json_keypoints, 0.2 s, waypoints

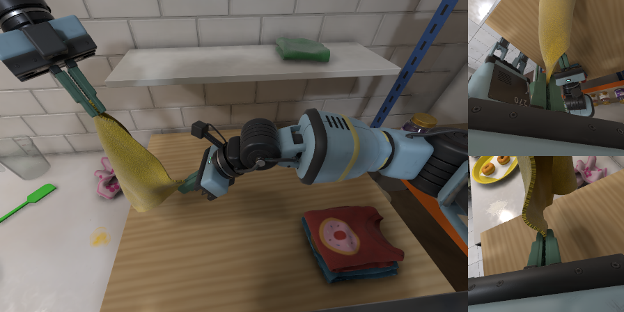R 442 74 1019, 13 74 -66, 98 -20 -3, 3. L 471 193 1213, -31 -39 -87, 66 -74 10, 3. Base. Head -6 45. Camera 149 -8 1396, 71 -7 -70, -10 -99 0
{"right": {"points": [426.9, -15.3, 1098.4, 431.2, 76.0, 1019.7, 453.2, 71.5, 1019.0]}, "left": {"points": [507.5, 239.6, 1317.4, 478.1, 184.6, 1214.3, 463.1, 201.5, 1212.0]}, "base": [0.0, 0.0, 0.000], "head": [-0.101, 0.779]}

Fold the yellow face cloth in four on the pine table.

{"right": {"points": [427.6, -51.0, 1137.7, 428.0, 23.1, 1042.8, 447.8, 20.1, 1042.7]}, "left": {"points": [492.1, 252.5, 1295.5, 467.4, 184.0, 1199.5, 451.4, 195.9, 1197.3]}, "base": [-0.8, 0.0, 0.000]}
